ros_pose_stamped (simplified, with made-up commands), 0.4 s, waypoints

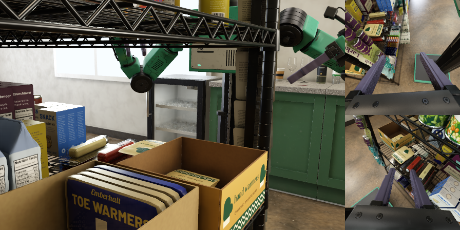R 337 -186 293, 54 58 -61, 70 -71 -5, 35. L 266 262 232, 16 -77 -62, -98 -17 -4, 80. Camera 1105 438 291, -83 -53 -19, -54 84 1
right_pose: {position: {x: 0.3372, y: -0.1855, z: 0.2934}, orientation: {x: -0.835, y: -0.331, z: -0.396, w: 0.190}}
right_gripper: {position: 0.0349}
left_pose: {position: {x: 0.2660, y: 0.2618, z: 0.2319}, orientation: {x: 0.683, y: -0.584, z: 0.347, w: 0.267}}
left_gripper: {position: 0.0800}

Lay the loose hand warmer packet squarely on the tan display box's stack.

right_pose: {position: {x: 0.4078, y: -0.0785, z: 0.2416}, orientation: {x: -0.851, y: -0.158, z: -0.377, w: 0.331}}
right_gripper: {position: 0.0260}
left_pose: {position: {x: 0.2665, y: 0.2618, z: 0.2315}, orientation: {x: 0.683, y: -0.585, z: 0.347, w: 0.267}}
